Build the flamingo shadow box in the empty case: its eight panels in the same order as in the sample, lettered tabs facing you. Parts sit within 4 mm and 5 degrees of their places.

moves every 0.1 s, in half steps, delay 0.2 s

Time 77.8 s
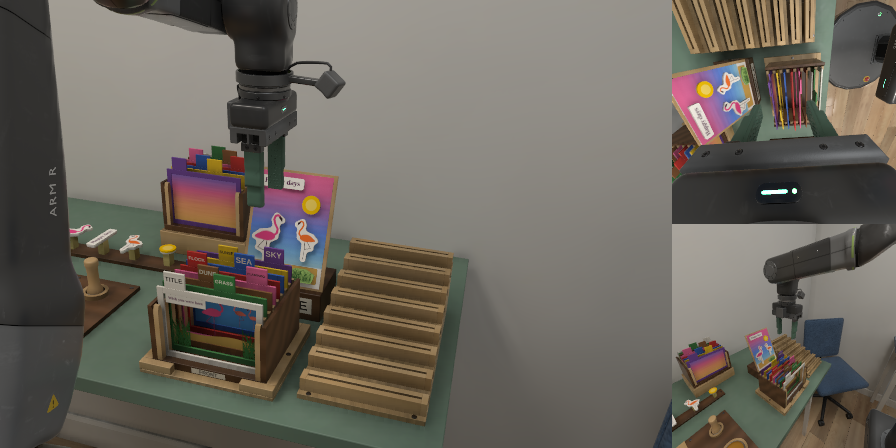C524 R479569430500600500473501404060e448481347

hold
hold
hold
hold
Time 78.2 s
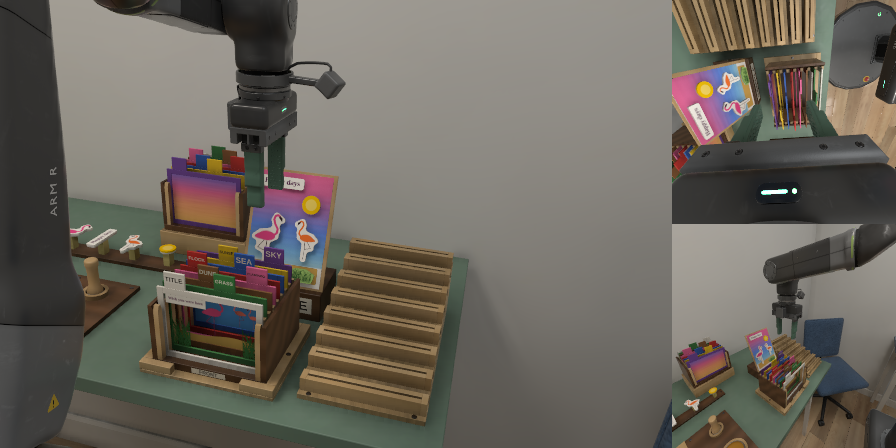C524 R479569430500600500473500404060e448481347

hold
hold
hold
hold
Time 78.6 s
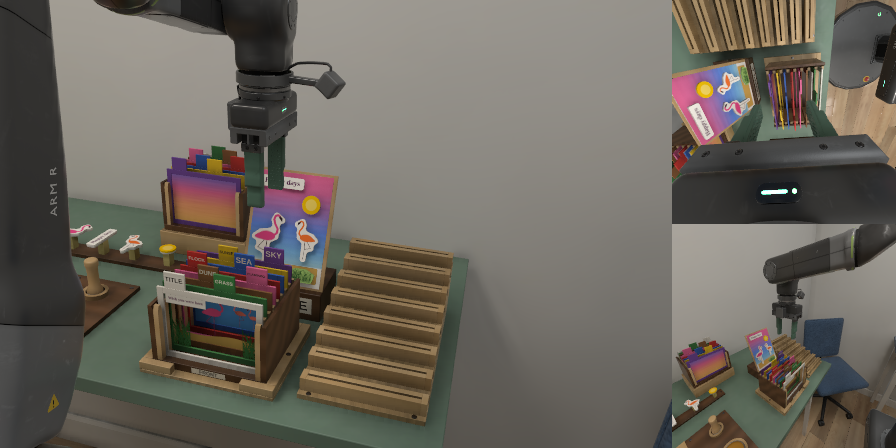C524 R479569430500600500473500404060e448481347

done
